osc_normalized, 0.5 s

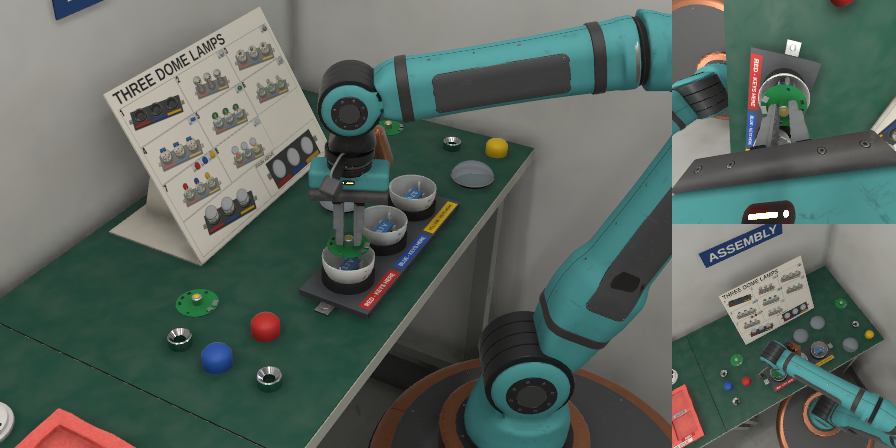R 258 214 892, 0 0 -100, 71 70 0, 15. Camera -503 890 1612, 63 -54 -57, -65 -76 0

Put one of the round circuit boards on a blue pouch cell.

[-0.003, 0.000, -0.054, 0.000, 0.000, 0.000, 0.84]
